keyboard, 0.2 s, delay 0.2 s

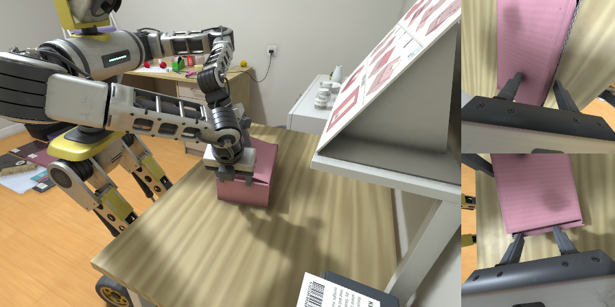R 7 386 503, 11 90 42, 97 0 -26, 59. L 15 373 654, 34 94 -9, -90 35 25, 64. Base. Camera 473, -1 52 85, 100 1 0

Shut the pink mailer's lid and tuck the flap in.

L> a1 f5 j1 z7
